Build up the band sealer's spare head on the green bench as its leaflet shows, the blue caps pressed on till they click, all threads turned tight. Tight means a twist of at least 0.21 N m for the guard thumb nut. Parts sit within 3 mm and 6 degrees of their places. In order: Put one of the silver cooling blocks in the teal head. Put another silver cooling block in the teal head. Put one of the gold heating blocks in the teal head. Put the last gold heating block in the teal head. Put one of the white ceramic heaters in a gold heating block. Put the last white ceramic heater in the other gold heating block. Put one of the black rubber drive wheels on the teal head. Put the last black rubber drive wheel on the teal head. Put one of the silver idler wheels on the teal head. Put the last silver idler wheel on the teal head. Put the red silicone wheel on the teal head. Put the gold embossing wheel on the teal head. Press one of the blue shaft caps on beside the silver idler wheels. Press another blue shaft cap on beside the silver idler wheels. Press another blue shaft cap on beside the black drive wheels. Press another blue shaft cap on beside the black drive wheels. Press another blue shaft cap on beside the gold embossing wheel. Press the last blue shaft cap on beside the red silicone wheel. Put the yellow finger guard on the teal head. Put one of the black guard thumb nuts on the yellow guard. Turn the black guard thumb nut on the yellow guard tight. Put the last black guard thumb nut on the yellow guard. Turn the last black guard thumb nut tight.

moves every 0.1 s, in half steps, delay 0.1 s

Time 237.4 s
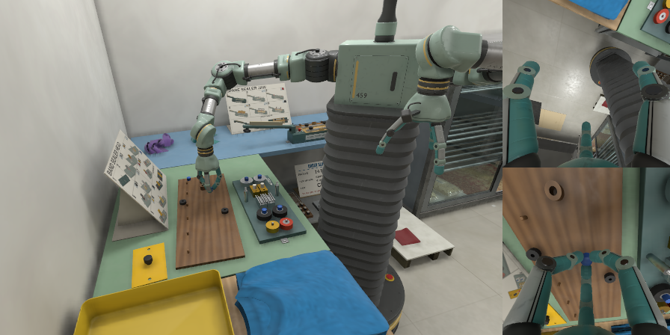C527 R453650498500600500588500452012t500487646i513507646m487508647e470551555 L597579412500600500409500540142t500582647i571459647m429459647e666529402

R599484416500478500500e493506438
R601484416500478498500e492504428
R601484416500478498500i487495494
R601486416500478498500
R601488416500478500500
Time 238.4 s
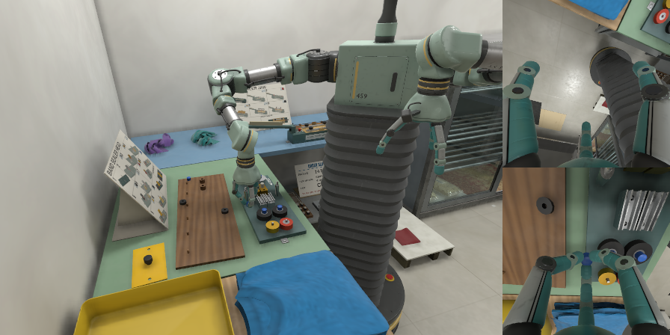C527 R492646464500600500598500481012t500487646i513506646m487508647e470554524 L597579412500600500409500540142t500582647i571459647m429459647e666529402

R596504420498482500500
R586508429498486500500
R567514446500490500500
R544520465500494500500t500509496i487496494
R523518483
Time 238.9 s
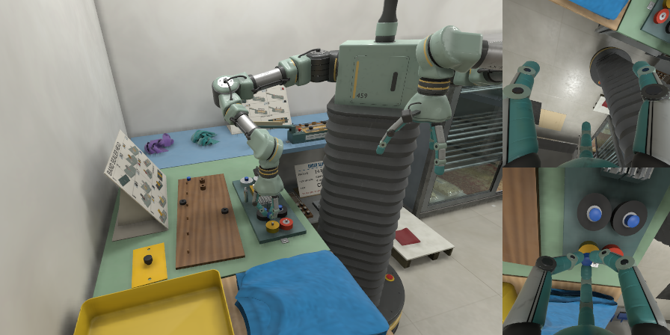C527 R508648450500600500600500491012t500487646i513507646m487508646e475557504 L597579412500600500409500540142t500582647i571459647m429459647e666529402

R512514493
R504508500
R502506502
hold
hold
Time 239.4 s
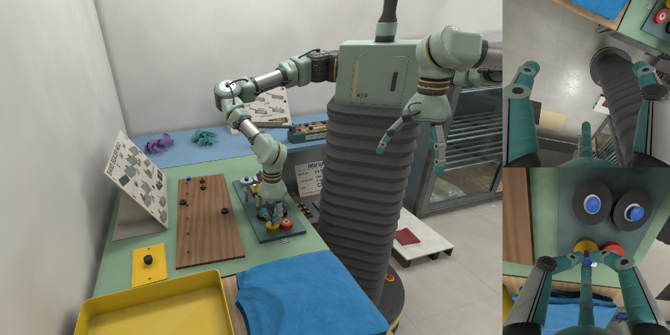C527 R510651448500600500600500493012t500487646i513507646m487508646e477559501 L597579412500600500409500540142t500582647i571459647m429459647e666529402

hold
hold
hold
hold
R500498502
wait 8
R502498502
R502500502
R500502504
R500504504t499508496m516492491
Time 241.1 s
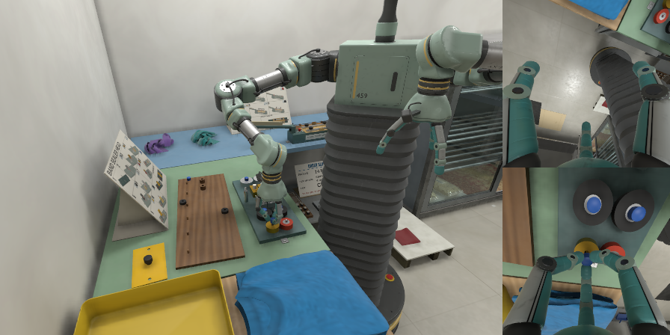C527 R510651448500600500600500493012t500487646i513507646m487508646e477560501 L597579412500600500409500540142t500582647i571459647m429459647e666529402

R500506502
R502508502
R502508502
R502508502
R502506502
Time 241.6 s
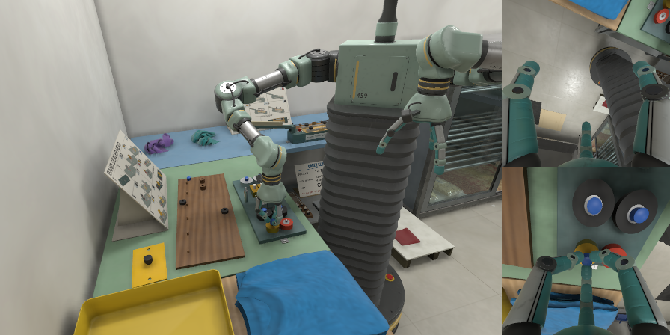C527 R510653448500600500600500493012t500487646i513507646m487508646e477561501 L597579412500600500409500540142t500582647i571459647m429459647e666529402

R502504502
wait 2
Rt499509495i484496492m519490488
R502502502t499516491i476491485m526486482
R502506502t499519489i473489482m529484478
R502510502t499518489
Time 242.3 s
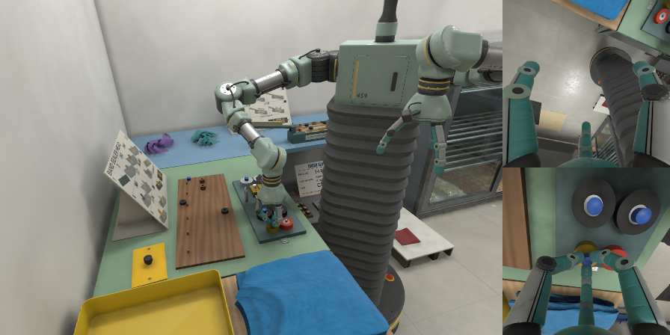C527 R510654448500600500600500493012t500488645i512507646m487508646e478561501 L597579412500600500409500540142t500582647i571459647m429459647e666529402

R502514502t499518490
Rt499518490m528484480
Rt499518490
hold
hold
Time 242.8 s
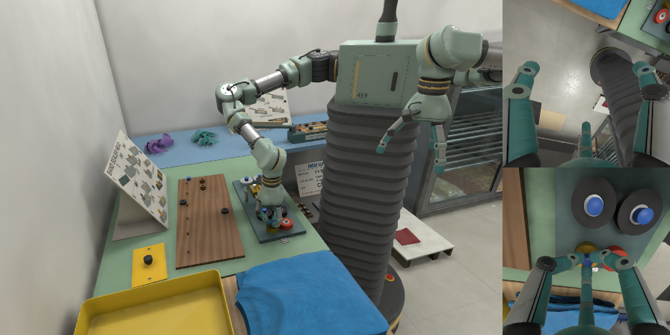C527 R510655448500600500600500492011t500488645i512507645m488508645e478562501 L597579412500600500409500540142t500582647i571459647m429459647e666529402

R502502502t499510495i484494492m516491491
R502494502500500500500t500501500i498499500m502499500
R500482504t500499500i501501500m499501500
R496472506t500498500i502501500m498501500
R481466525t500497499i503502499m498501499
R461464548t500492500i506503500m495503499
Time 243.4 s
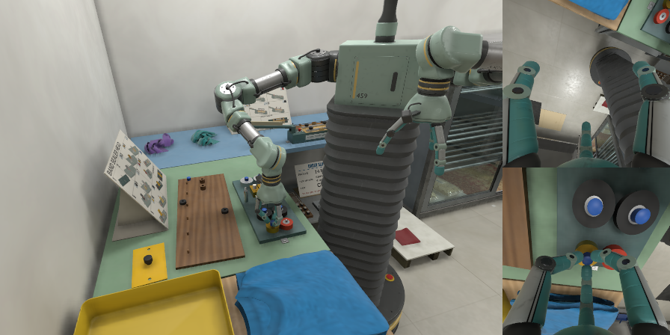C527 R510654448500600500600500492016t500486646i514508646m485510647e477561502 L597579411500600500409500540142t500582647i571459647m429459647e666529402

R431470582t500489500i508505500m492504500
R406476605500498500500t500490501i507504501e463464616 L502496504
R389482622500496500500m495502501
R383486631500494500500t500497501
R379490633500494500500
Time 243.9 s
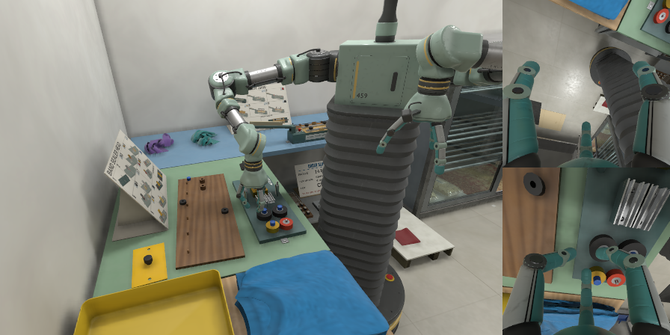C527 R493648466500600500600500494036t500474646i522513646m478513646e471555520 L597578412500600500409500540142t500582647i571459647m429459647e666529402

R379492635500492500500
R378496637500492500500
R378498637500492502500
R378500637500492502500i501500500
R377500635500492502500
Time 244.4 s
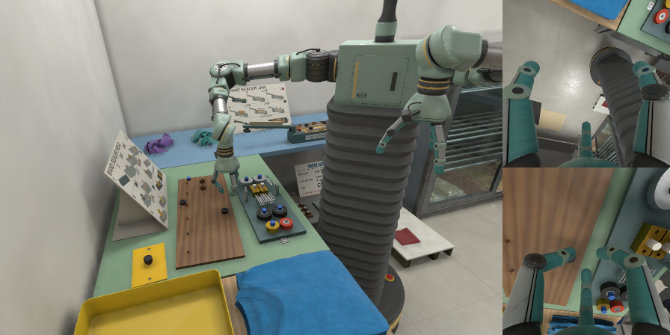C527 R468647492500600499600500499037t500473647i522513646m477513647e470550550 L597578412500600500409500540142t500582647i571459647m429459647e666529402

R377502635500492500500
R377504635502492500500
R378506637502492502500
R377508635500492502500
R381512633500492502500
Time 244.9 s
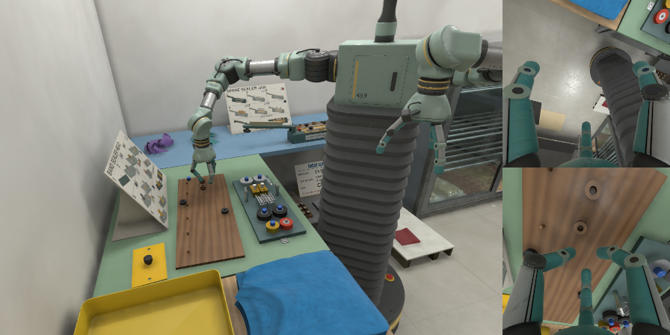C527 R446649516501600500600499504037t500473647i523513646m477513647e473548566 L597578412500600500409500540142t500582647i571459647m429459647e666529402

R385516627500492502500
R400520612500492502500
R417522593
R442522565500494502500
R462522540e489524455
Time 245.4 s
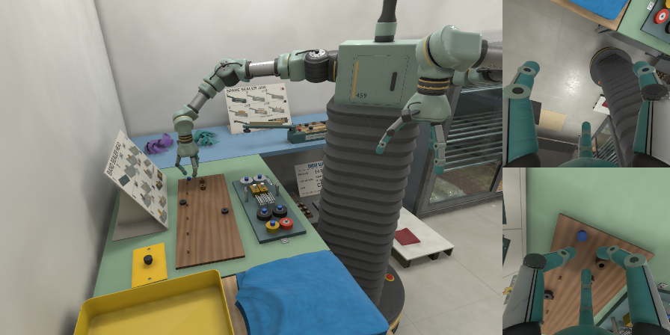C527 R424653540501600500600499508037t500473647i523513646m477513647e473550565 L597578412500600500409500540142t500582647i571459647m429459647e666529402

R483518521
R492512508
R500506502
R502504502
R504502502
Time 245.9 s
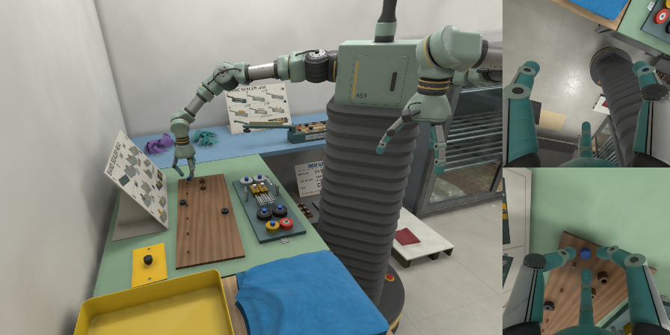C527 R419657545500600500599500510037t500473647i523513646m477513647e472553560 L597579412500600500409500540142t500582647i571459647m429459647e666529402

hold
hold
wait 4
R504494500
hold
hold
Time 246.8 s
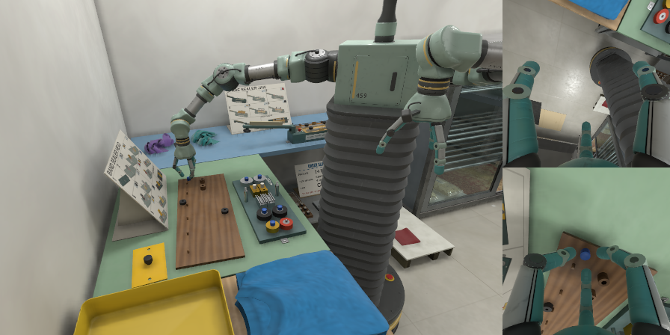C527 R419658545500600500599500510037t500473647i523513646m477513647e472554559 L597578412500600500409500540142t500582647i571459647m429459647e666529402

R504496500
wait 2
R504506500t500505500i496498500m504498500
R502516500500500502500
R502520498t500505500i496498500m504497500
R502518500t500505500i496498500m504497500
R502510500t500505500i496498500m504497500
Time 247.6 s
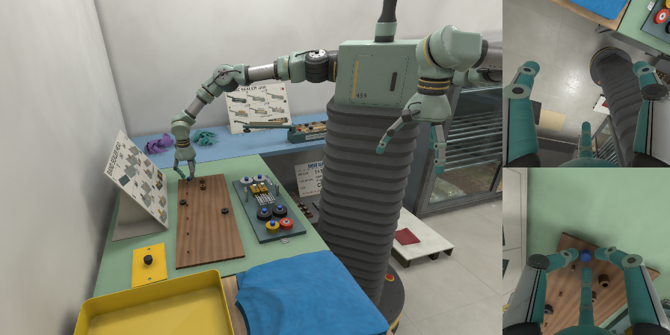C527 R419660545500600500599500510029t500478647i520511646m480511647e472555558 L597578412500600500409500540142t500582647i571459647m429459647e666529402

Rt500505500i496498500m505498500
Rt500505500i496498500m505498500
Rt500505500i496498500m505498500
Rt500505500i496498500m505497500
Rt500501500i498499500m501499500
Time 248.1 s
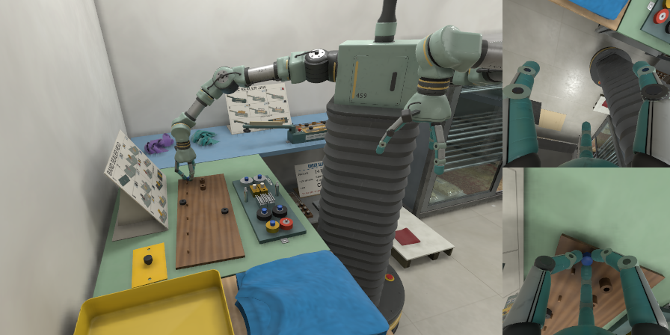C527 R419662544500600500599500510016t500485647i515509647m486508647e472556557 L597578412500600500409500540142t500582647i571459647m429459647e666529402

Rt500504498i495497497m505496497
Rt500508496i490494494m510494494
Rt500511494i486492492m514492491
hold
hold
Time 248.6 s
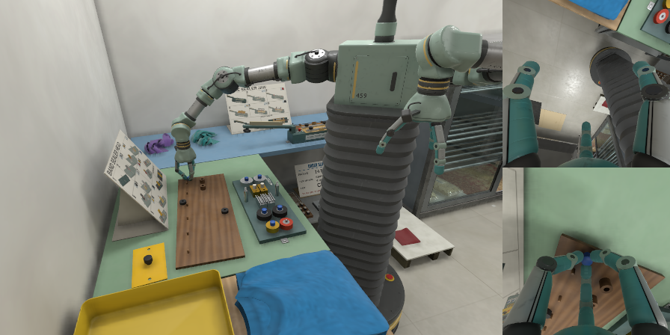C527 R419662544500600500599500510013t500487647i514508646m488507646e472556557 L597578412500600500409500540142t500582647i571459647m429459647e666529402

R504482500m513493493
R506464500
R516436491
R529418478500498500500
R552418457500494500500
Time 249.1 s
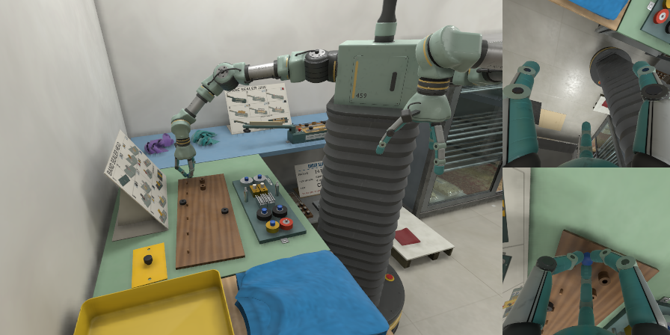C527 R420656544500600500599500510012t500487646i514508646m488507646e472553560 L597579412500600500409500540142t500582647i571459647m429459647e666529402

R573432438500490500500
R588450423500484500500
R593464415500480500500
R597472410500478500500
R599480410500476500500
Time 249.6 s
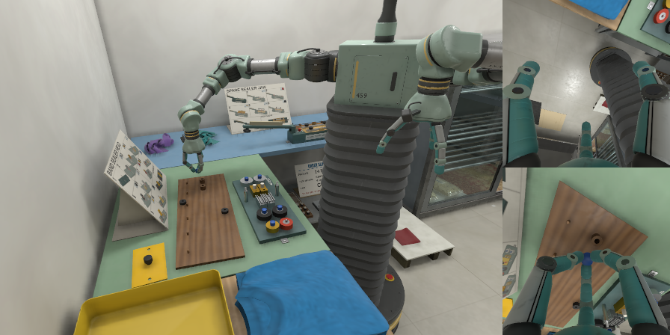C527 R434645530500600500598500519012t500487646i514508646m488507646e476547572 L597578412500600500409500540142t500582647i571459647m429459647e666529402

R601484412500474500500
R603486412500472500500
R603488412498472500500
R601490412498474500500
R601492410498474500500
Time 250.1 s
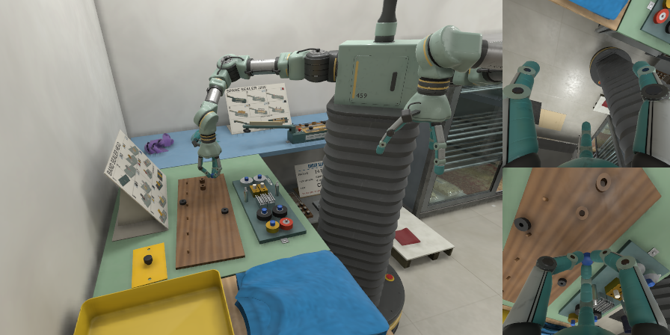C527 R452643514499600500594501534012t500487646i514508646m488507646e475547570 L597579412500600500409500540142t500582647i571459647m429459647e666529402

R601492410500474500500
R601494410500472498500
R601494410500472498500
R603496412500472498500
R603496412500474500500e482512399
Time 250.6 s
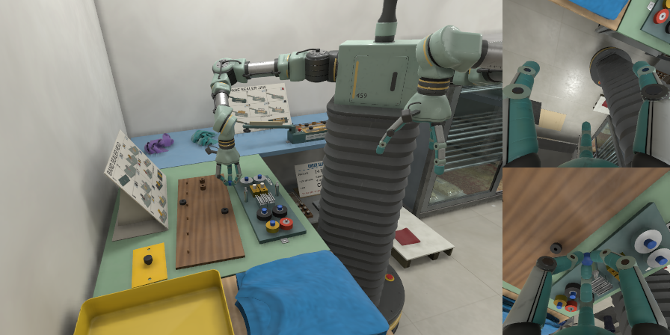C527 R474642495500600500585500553012t500487646i514508646m488507646e471549558 L597579412500600500409500540142t500582647i571459647m429459647e666529402

R603496412500474500500
R601496410500474500500
R601498410500474500500
R601498412498474500500
R601500412498474500500
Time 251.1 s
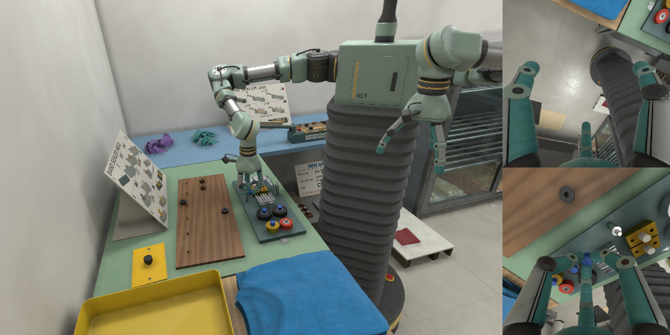C527 R493642477500600500574500567012t500487646i514508646m488507646e469552537 L597578412500600500409500540142t500582647i571459647m429459647e666529402

R601502412498472500500
R603504412500474500500e528512360
R601508412500478500500e538510358
R594514419500482500500
R582522427500486500500
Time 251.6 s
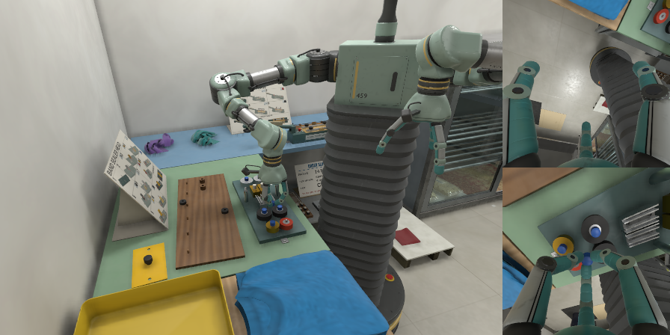C527 R511643461500600500562500578012t500487646i514508646m488507646e473555512 L597578412500600500409500540142t500582647i571459647m429459647e666529402

R559528451500490500500
R536530472
R515526489
R506518500498498498500
R502512502
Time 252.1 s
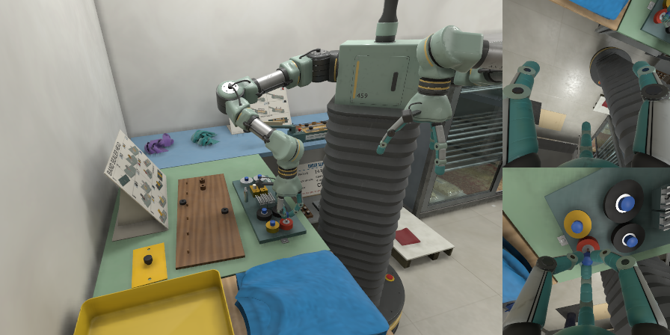C527 R522649450500600500557500582012t500487646i514508646m488507646e479560497 L597579412500600500409500540142t500582647i571459647m429459647e666529402

R502506502
R502504502
hold
R502498502500500502500
hold
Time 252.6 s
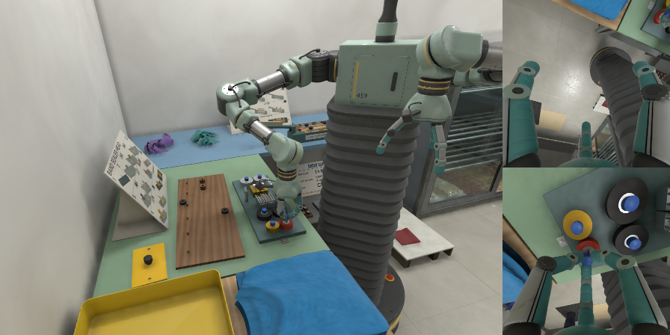C527 R522651450500600499556500583012t500487646i514508646m488507646e479561497 L597579412500600500409500540142t500582647i571459647m429459647e666529402

hold
Rm513494493
hold
hold
R500498502
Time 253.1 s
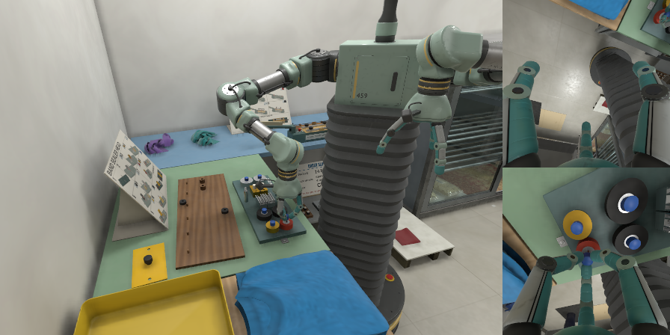C527 R522651451500600500556501583012t500487646i514508646m488507646e479561497 L597578412500600500409500540142t500582647i571459647m429459647e666529402

R500500502
hold
hold
R500498502
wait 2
R502498502
R502502504
R502506506
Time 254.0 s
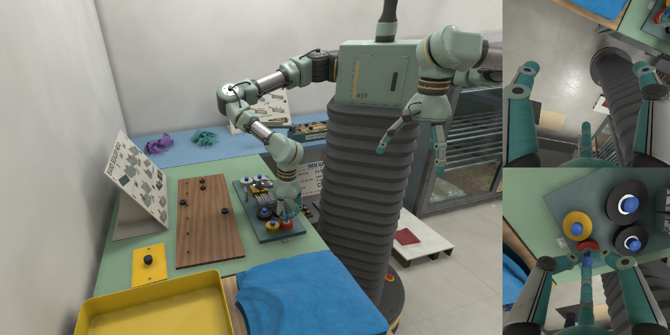C527 R522651451500600500556501583012t500487646i514508646m488508646e479561497 L597578412500600500409500540142t500582647i571459647m429459647e666529402

R502508506
R502508504
R502508502
R502508502
R502508502
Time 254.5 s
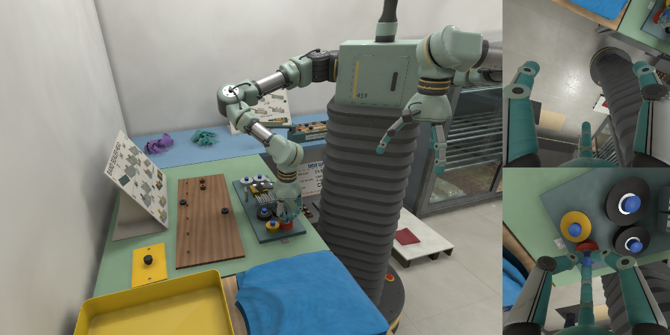C527 R522653451500600500556501583012t500487646i514508646m488508646e479562497 L597578412500600500409500540142t500582647i571459647m429459647e666529402

hold
R502502502
hold
hold
hold
R500498502t500512494i484491490m515492491
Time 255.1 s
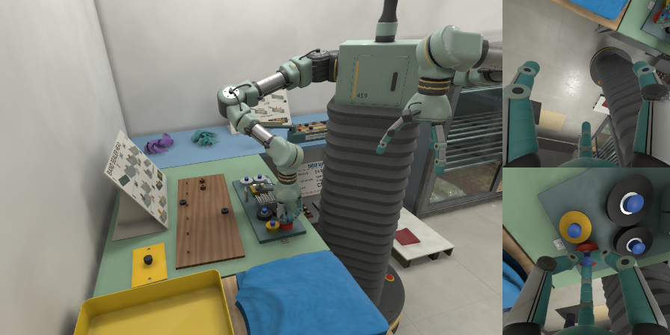C527 R522654451500600500556501583012t500487646i514508646m488508646e480563497 L597578412500600500409500540142t500582647i571459647m429459647e666529402

R500502502t500519489i476486483m523487484
R500506502t500520488i474485481m525486482
R502510502
R502512502
hold
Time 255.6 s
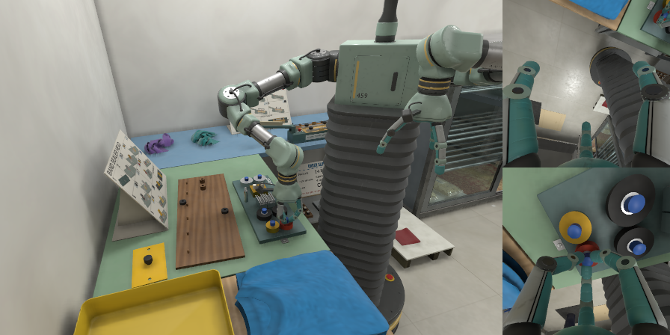C527 R522655451499600499557501583011t500488645i513508645m488507646e480564497 L597578412500600500409500540142t500582647i571459647m429459647e666529402

R500510504
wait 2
R500502502t500510495i486492492m514492492
R500494502t500499500i499500500m501500500
R500482502t500498500i501501500m499501500
R494468506t500497500i502501500m498501500
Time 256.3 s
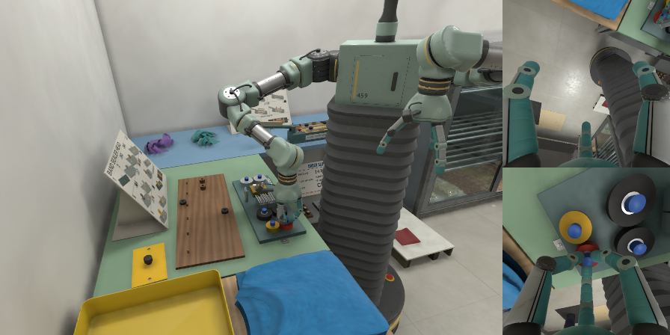C527 R522655451499600499556501583012t500488645i514508646m488508646e480564497 L597579412500600500409500540142t500582647i571459647m429459647e666529402

R471460518t500497500i503501500m498501500
R442456535t500492500i507503500m494503499
R403460558t500486501i510506501m489506500e457456591
R372464577e453452621
R351468589t500492501m493504501e458454637
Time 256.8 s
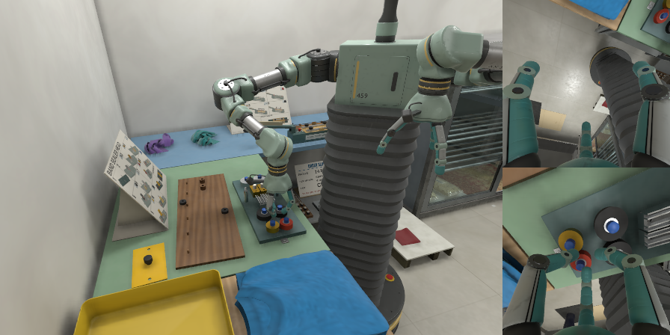C527 R512648456499600500557501583033t500476646i522513646m480512646e475559505 L597578412500600500409500540142t500582647i571459647m429459647e666529402

R339474593i503501500e466460646
R335478593e478466639
R335482595t500499500i501500500m499500500e489474625
R337484595500500500500e496480612
R337486595e501484596
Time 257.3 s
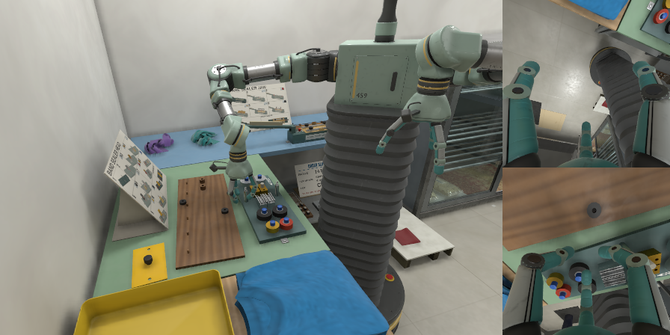C527 R480644474500600500557500582043t500471647i526515647m475515647e469551533 L597578412500600500409500540142t500582647i571459647m429459647e666529402

R335490595e504490578
R335494597e505492560
R337498595
R341502591
R358508582
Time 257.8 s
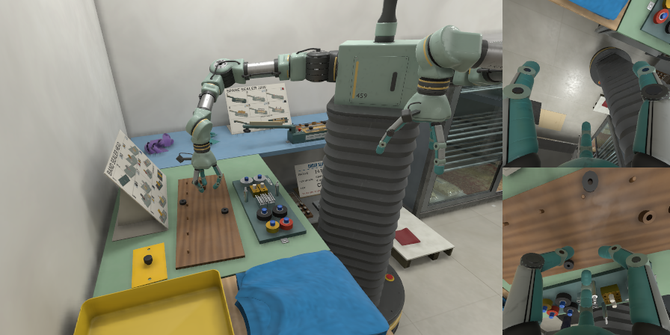C527 R447643493501600499557500582043t500470647i526515647m474515647e469548549 L597578412500600500409500540142t500582647i571459647m429459647e666529402

R382514569
R417518549
R448518531
R475514517
hold
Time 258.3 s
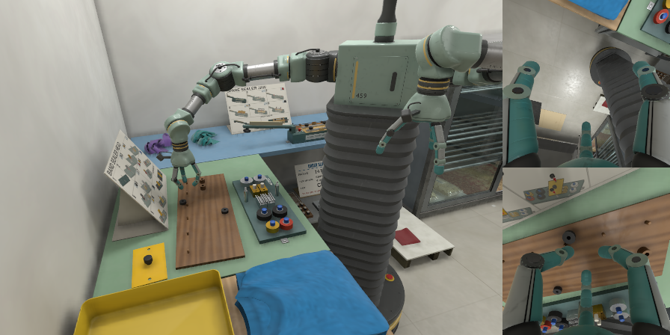C527 R427646504501600499557500582043t500470647i526515647m474515647e469551548 L597578412500600500409500540142t500582647i571459647m429459647e666529402

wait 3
R504496502
hold
R506496502
hold
hold
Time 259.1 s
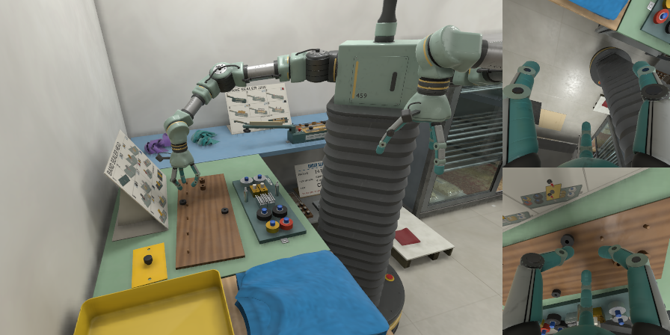C527 R426648505500600499556501583043t500470647i526515647m474515647e469552547 L597578412500600500409500540142t500582647i571459647m429459647e666529402

hold
R504494500
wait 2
B500500501
B505500509
B515501525
